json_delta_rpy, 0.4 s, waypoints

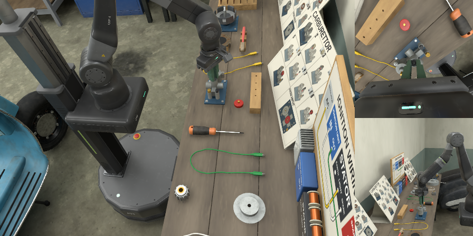R 483 71 934, 0 0 -100, -60 -80 0, 12. Base. Camera 635 -717 1732, -25 57 -78, 97 18 -18

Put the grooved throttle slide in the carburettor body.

{"arm": {"position": {"x": 0.2, "y": 1.0, "z": -2.2}, "grip": 0.25}, "base": {"forward": 0.0, "left": 0.1, "turn_left": 0.0}}
